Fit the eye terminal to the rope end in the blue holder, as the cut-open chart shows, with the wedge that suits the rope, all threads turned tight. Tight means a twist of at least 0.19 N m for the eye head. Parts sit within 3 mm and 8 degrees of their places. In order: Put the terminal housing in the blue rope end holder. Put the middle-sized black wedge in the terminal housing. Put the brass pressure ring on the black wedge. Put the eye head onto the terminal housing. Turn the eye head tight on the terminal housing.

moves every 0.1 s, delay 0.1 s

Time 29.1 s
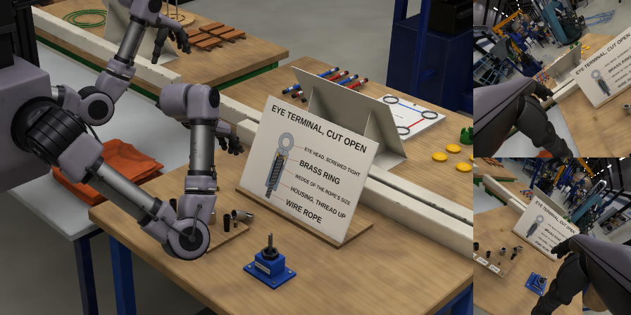C530 R487735658500600500572500569096t515488623i526605624m505606625r484606622l460602603e475744584 L455710759500600500428500430096t515512623i526395624m505394625r484394622l460398603e408723701

hold
B501503500
B504511500
B508523500
B511535500
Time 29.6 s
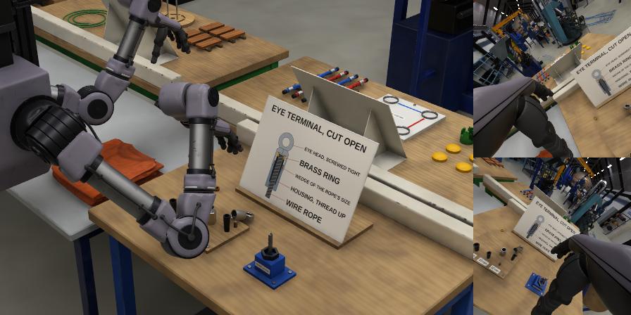C530 R486735660500600500572500569096t515488623i526605624m505606625r484606622l460602603e475744586 L454710761500600500428500431096t515512623i526395624m505394625r484394622l460398603e407723703

B515545500
B518552500
B520559500
B521564500
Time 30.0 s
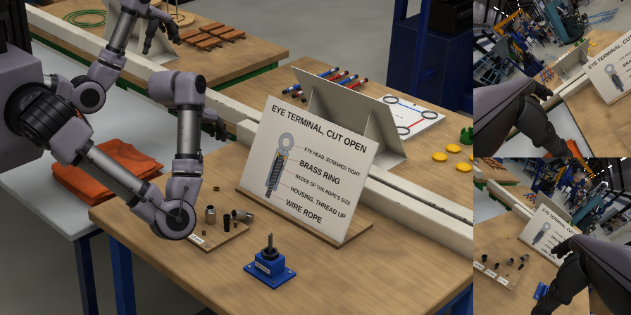C530 R477735679500600500572500569096t515488623i526605624m505606625r484606622l460602603e467744602 L445710779500600500428500431096t515512623i526395624m505394625r484394622l460398603e399723719

B521565500
B521564499
B520559499
B519555500
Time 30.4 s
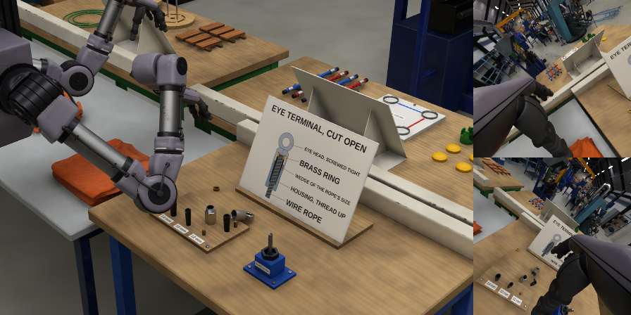C530 R464735704500600500572500569096t515488623i526605624m505606625r484606622l460602603e454744628 L432710805500600500428500431096t515512623i526395624m505394625r484394622l460398603e387723745

B516548500
B513539500
B509529500
B506517500
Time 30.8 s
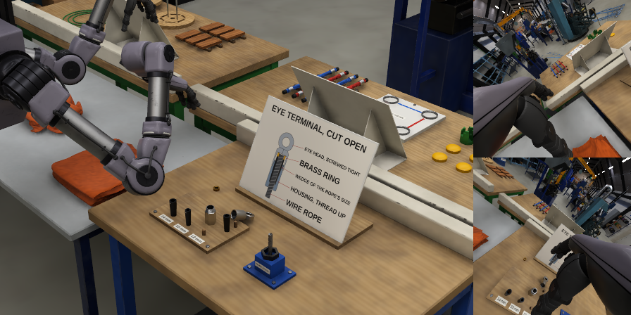C530 R456735722500600500572500569096t515488623i526605624m505606625r484606622l460602603e445744648 L424710823500600500428500431096t515512623i526395624m505394625r484394622l460398603e378723765

hold
hold
hold
hold
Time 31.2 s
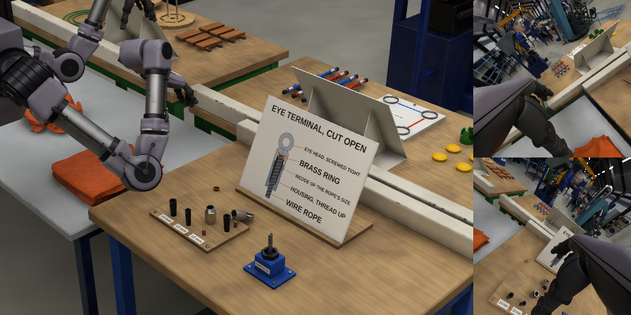C530 R455735725500600500572500569096t515488623i526605624m505606625r484606622l460602603e443744652 L423710826500600500428500431096t515512623i526395624m505394625r484394622l460398603e376723769

hold
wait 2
Rr500497501
Rr502477499l503488505
Rr505443480l509458503
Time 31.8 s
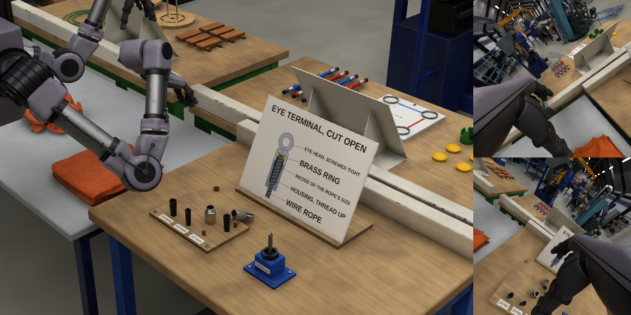C530 R455735725500600500572500569096t515488623i526605624m505606625r484606622l460602603e443744651 L423710826500600500428500431096t515512623i526395624m505394625r484394622l460398603e376723769

Rr504441455l512439479
Rr502464450l509454455
Rl503481457
Rr500499489
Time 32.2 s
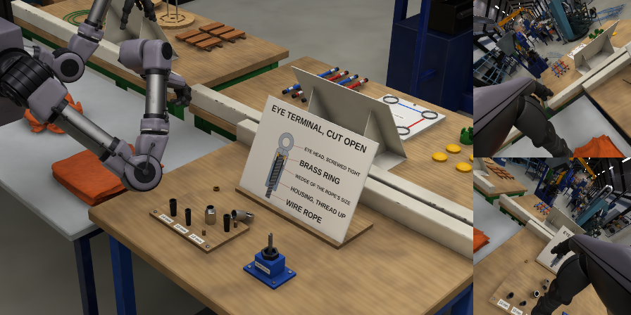C530 R455735725500600500572500569096t515488623i526605624m505606625r489540580l473539583e443744651 L423710826500600500428500431096t515512623i526395624m505394625r484394622l460398603e376723769

Rr500500495l500500493
Rl500500497
R499500501501500501500
R498500503502500502500
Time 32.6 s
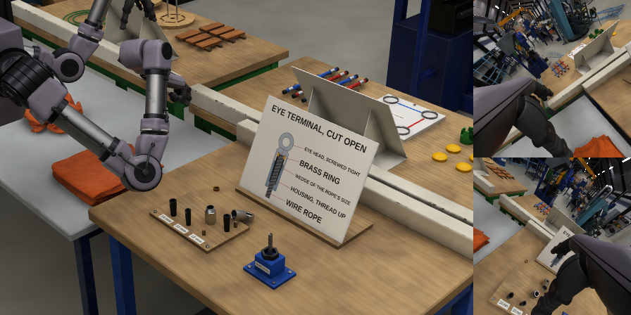C530 R455735725500600500572500569096t515488623i526605624m505606625r489540567l473538560e443744652 L423710826500600500428500431096t515512623i526395624m505394625r484394622l460398603e376723769

R496501506504499503500
R493501510507499504500
R490501513509499506500
R487500515511499509500
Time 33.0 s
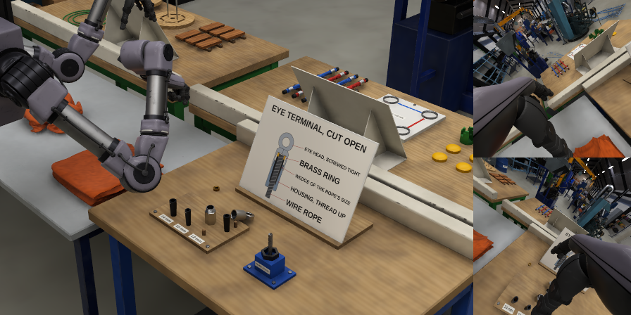C530 R453736728496600506571499570096t515488623i526605624m505606625r489540567l473538559e443745651 L423710826500600500428500431096t515512623i526395624m505394625r484394622l460398603e376723769

R485500517513499511500
R483497519515499514500
R480495521517500517500
R478491522519501521500
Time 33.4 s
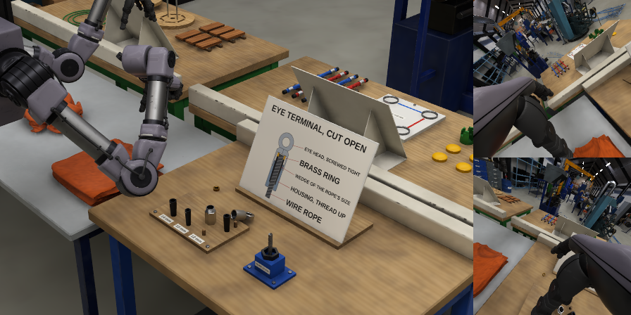C530 R446735735481595523571497571096t515488623i526605624m505606625r489540566l473538559e440747650 L423710826500600500428500431096t515512623i526395624m505394625r484394622l460398603e376723769

R476487522520501524500
R477482520522502527500
R478477518523503532500
R482471515523504536500
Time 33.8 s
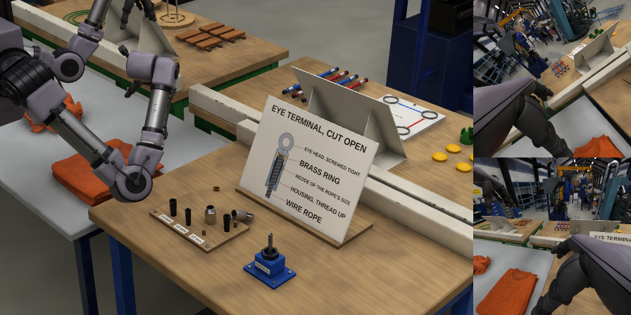C530 R435729745452574548572502569096t515488623i526605624m505606625r489540566l473538559e436751648 L423710826500600500428500431096t515512623i526395624m505394625r484394622l460398603e376723769

R488466512523505540500
R497462507524506544500
R507459502524507548500
R519460497524508551500
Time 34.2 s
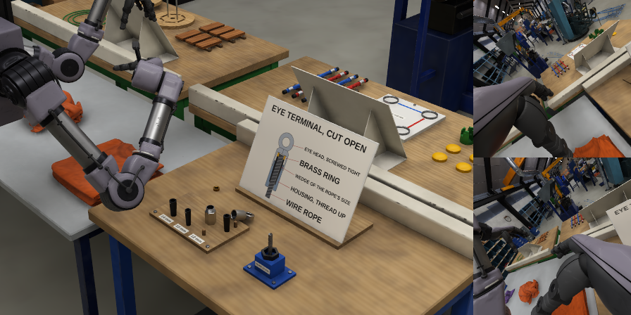C530 R429713751429520568571520568096t515488623i526605624m505606625r489540566l473538559e431754644 L423710826500600500428500431096t515512623i526395624m505394625r484394622l460398603e376723769

R531464491524508552500
R545471484524510554500
R557481478525512555500
R567495471525514555500
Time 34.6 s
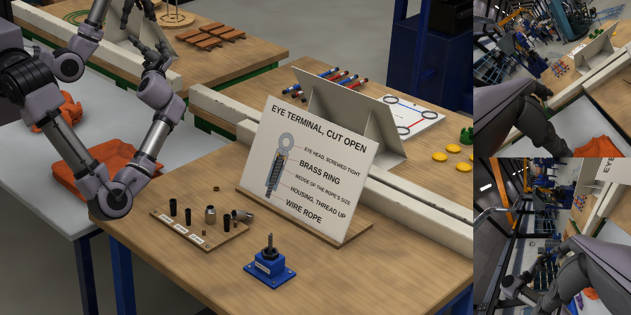C530 R442695748451448570554545571096t515488623i526605624m505606625r489540566l473538559e424758639 L423710826500600500428500431096t515512623i526395624m505394625r484394622l460398603e376723769

R573510465524515554500
R575526459523518553500
R573540454522521551500
R567552451520523549500
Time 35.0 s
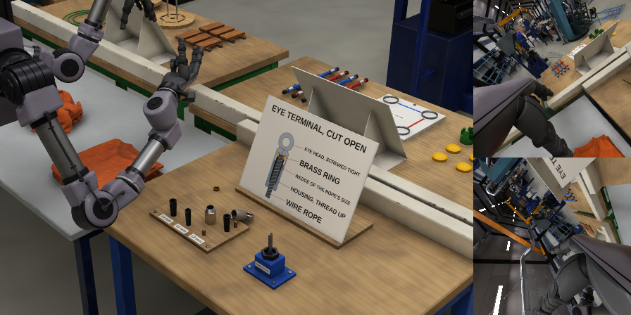C530 R475696733522415548531553579096t515488623i526605624m505606625r489540566l473538559e415761633 L423710826500600500428500431096t515512623i526395624m505394625r484394622l460398603e376723769

R559561450517523547500
R550569450514523546500
R536572456509521544500
R524572463506519543500
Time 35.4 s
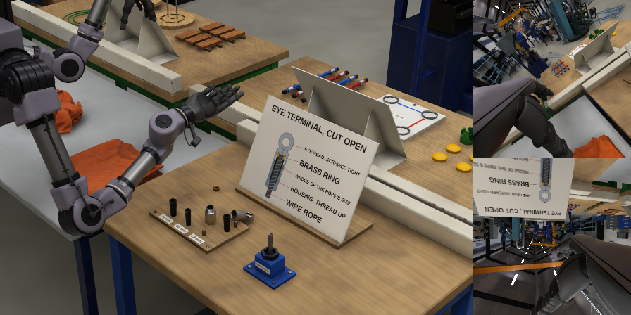C530 R502721712582444513521550584096t515488623i526605624m505606625r489540566l473538559e408763630 L423710826500600500428500431096t515512623i526395624m505394625r484394622l460398603e376723769

R511569474503514542500
R500565484501509542500
R492558493501505540500
R488551501501503537500
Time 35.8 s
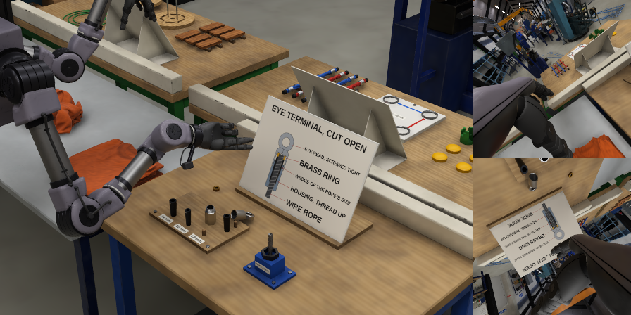C530 R509753699600501492506555583096t515488623i526605624m505606625r489540566l473538559e408762630 L423710826500600500428500431096t515512623i526395624m505394625r484394622l460398603e376723769

R485544505502501535500
R483539508504501535500
R484531508505502533500
R485524510506503532500
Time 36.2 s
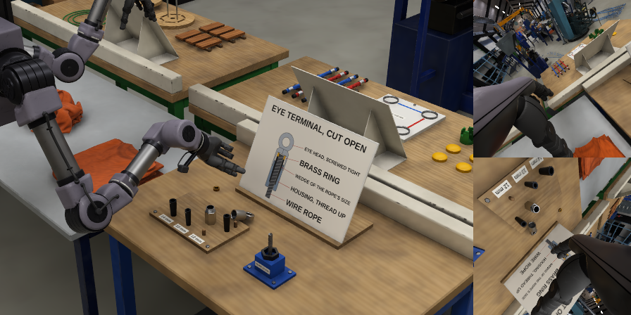C530 R502774700587549490481550585096t515488623i526605624m505606625r489540566l473538559e414761632 L423710826500600500428500431096t515512623i526395624m505394625r484394622l460398603e376723769

R486518510507503530500
R487512509507504528500
R488506508506506527500
R490501509506506524500
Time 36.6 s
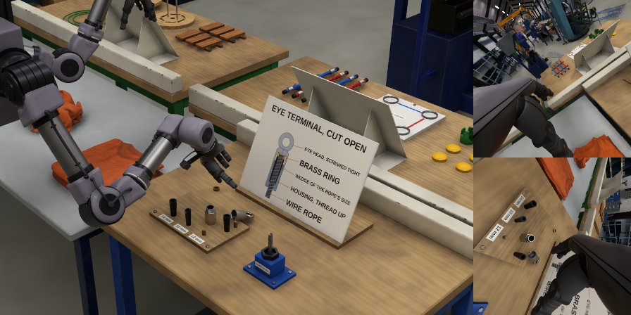C530 R495784704558581493468531589096t515488623i526605624m505606625r489540566l473538559e422757634 L423710826500600500428500431096t515512623i526395624m505394625r484394622l460398603e376723769

R492498508505505522500
R492496507505505521500
R493494506504505519500
R493493505503504516500
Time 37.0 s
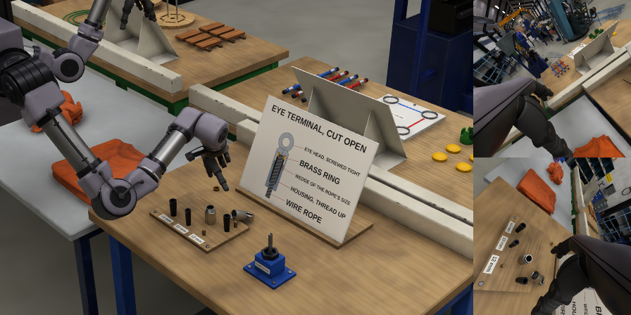C530 R490784708528596496468514594096t515488623i526605624m505606625r489540566l473538559e429753636 L423710826500600500428500431096t515512623i526395624m505394625r484394622l460398603e376723769

R494492504503503514500
R495493503502503511500
R496493503502502509500
R497495502502502507500
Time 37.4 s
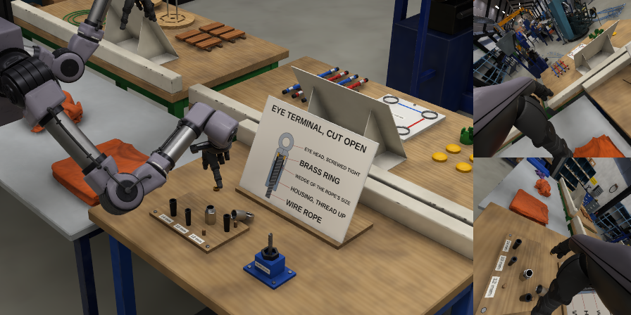C530 R486781710508600499471504596096t515488623i526605624m505606625r489540566l473538559e433750637 L423710826500600500428500431096t515512623i526395624m505394625r484394622l460398603e376723769

R499497501501501505500
R499498501
R499499501
hold
